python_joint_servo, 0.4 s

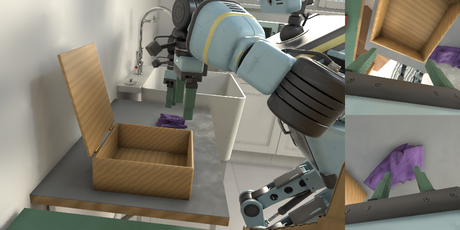R joints 134 22 -96 100 -81 79 -91, 502 -33 86, 4 13 -99, -21 -97 -13, 50. L joints 136 60 -80 112 -75 107 -112, 454 303 192, 0 0 -100, 22 -98 0, 109. Torso joints 318. Base. Camera 449 946 404, 4 -94 -35, -99 -8 9
right.servo_j([2.334, 0.387, -1.680, 1.737, -1.417, 1.373, -1.595])
right.gripper.move(0.050)
left.servo_j([2.382, 1.045, -1.394, 1.957, -1.308, 1.876, -1.958])
left.gripper.move(0.109)
torso.move(0.318)
base.move(0.000, 0.000, 0.000)

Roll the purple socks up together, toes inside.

right.servo_j([2.323, 0.447, -1.667, 1.771, -1.419, 1.347, -1.606])
right.gripper.move(0.053)
left.servo_j([2.382, 1.044, -1.394, 1.957, -1.308, 1.877, -1.956])
